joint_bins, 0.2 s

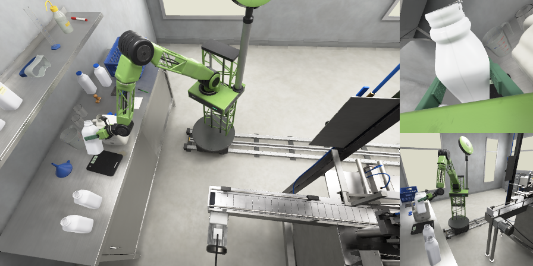R joints 8 39 115 48 -58 14, 927 -273 1180, 65 -72 -23, -70 -46 -54, 75. Torso joints 739. Camera 971 685 2177, -38 -36 -85, -61 79 -6

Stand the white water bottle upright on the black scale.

124 131 121 136 133 95 171 128
